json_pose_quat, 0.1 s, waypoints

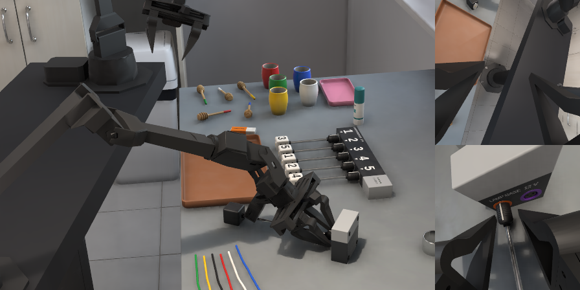R 658 -204 794, 65 -10 -76, -32 -94 -15, 33. L 303 136 1037, -14 -65 -74, -93 -17 33, 66. Camera 651 -1316 1569, -15 88 -46, 99 14 -6
{"right": {"position": [0.658, -0.204, 0.794], "rotation": [0.011, -0.920, 0.179, -0.349], "gripper": 0.033}, "left": {"position": [0.303, 0.136, 1.037], "rotation": [0.327, 0.752, -0.553, 0.146], "gripper": 0.066}}

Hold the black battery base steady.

{"right": {"position": [0.651, -0.205, 0.799], "rotation": [0.013, -0.920, 0.175, -0.350], "gripper": 0.032}, "left": {"rotation": [0.328, 0.753, -0.552, 0.146]}}
